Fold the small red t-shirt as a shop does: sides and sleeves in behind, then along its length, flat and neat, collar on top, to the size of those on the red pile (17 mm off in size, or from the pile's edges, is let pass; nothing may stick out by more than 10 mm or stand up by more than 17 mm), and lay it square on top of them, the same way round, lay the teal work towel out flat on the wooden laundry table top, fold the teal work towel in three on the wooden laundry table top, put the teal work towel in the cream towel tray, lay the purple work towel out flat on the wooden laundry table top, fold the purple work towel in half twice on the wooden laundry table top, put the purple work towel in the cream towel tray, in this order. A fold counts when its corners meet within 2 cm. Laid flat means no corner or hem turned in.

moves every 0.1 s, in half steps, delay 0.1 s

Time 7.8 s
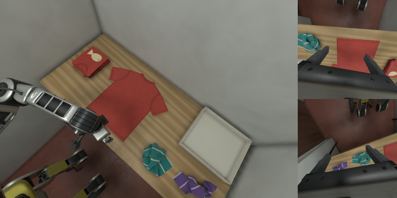C569 R491653179500600500433500575110e472609110 L457661271500600500434500575110e391619296

hold
B501500504
B504500514
B508500529
R501500503 B511500543
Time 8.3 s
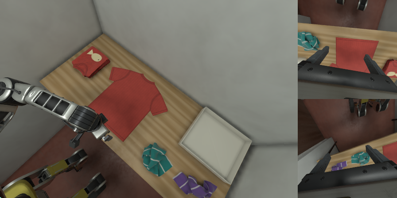C569 R492653182500600500431500573110e474609112 L455661273500600500432500573110e389619297

L498502504 B514501554
R499500502 B517501563
R500500504 B518501570
B519501573
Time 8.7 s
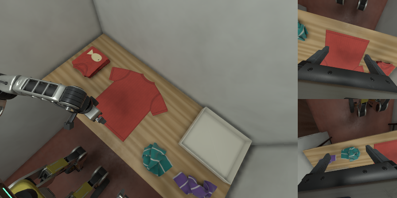C569 R495653204500600500422500562110e489608132 L446661288500600500422500562110e376619302

B519502573
B519502570
B517501565
B514500556
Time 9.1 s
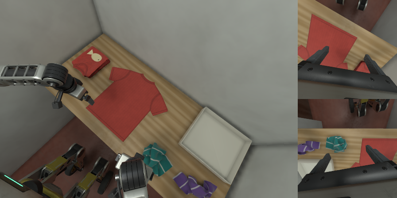C569 R494653240500600500409500541110e504608165 L425661310500600500409500542110e357619306

B511500545
R500500496 L501498498 B508501532
B505500518
hold
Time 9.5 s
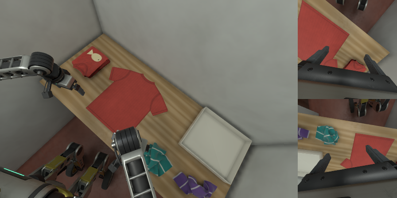C569 R490653256500600500405500530110e509608187 L414661318500600500405500531110e344619306

R502500496 L504500497
hold
hold
L499500502
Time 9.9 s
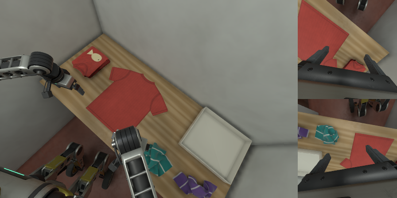C569 R490653257500600500404500529110e510609188 L414661318500600500405500530110e344619305

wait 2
B500500499
B506500492
B517500478
L504502502 B530499462
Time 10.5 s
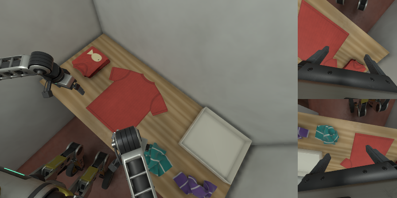C569 R490653257500600500405500530110e510609188 L414661319500600500405500531110e345619307

R504502502 B541498448
B548497438
B552497432
B552497432
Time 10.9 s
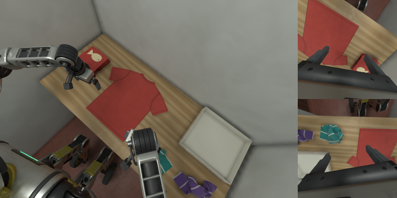C569 R501653256500600500409500541110e512609185 L433661327500600500409500542110e366619326

B548497437
L501500498 B541498446
B532498458
B520499473
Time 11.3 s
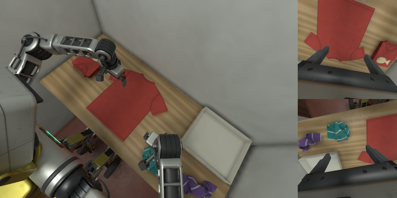C569 R519653252500600500420500560110e514609181 L468661336500600500420500560110e398619347

L497498501
R497498501 L496498500
hold
hold
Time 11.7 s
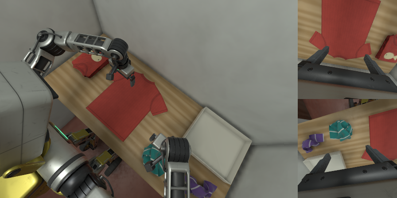C569 R522653251500600500423500564110e515609180 L475661337500600500423500564110e406619352

hold
hold
hold
hold
R504502497502502501500
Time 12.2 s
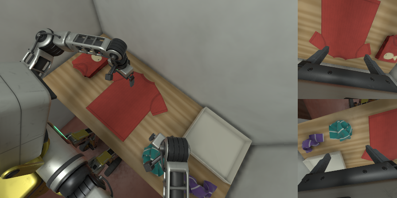C569 R522653251500600500423500564110e515608180 L475661337500600500423500564110e406619351

R509502496504506502500
R514504494505508503500e498512487
R519508490507510504500e497516485
R523510487508514506500e499526481
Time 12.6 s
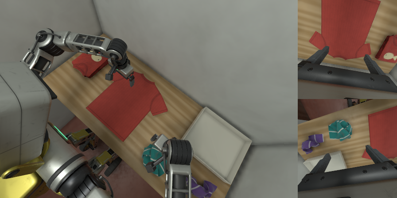C569 R524654250499600503425498566110e515611178 L475661337500600500423500564110e406619352

R527514487510516507500e500534479
R531520489511516508500e501542480
R530524491511516510500e504546484
R529530493511518513500e505550487
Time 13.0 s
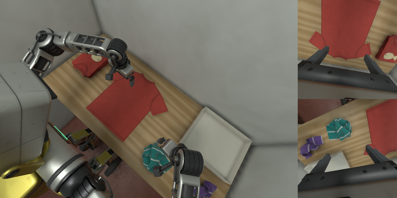C569 R530657248494599510433488574110e514618174 L475661337500600500423500564110e406619352

R529538497513516514500e506558489
R527544505513514514500e507560495
R521548516512512515500e514562507
R516552526510510516500e518570514
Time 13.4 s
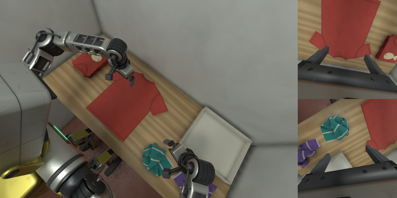C569 R536663247487597520443476579110e516630172 L475661337500600500423500564110e406619352

R511556535510506516500e520568526
R504556548508502515500e522558536
R498552560504498514500e527554552
R493548569503494511500e526548559
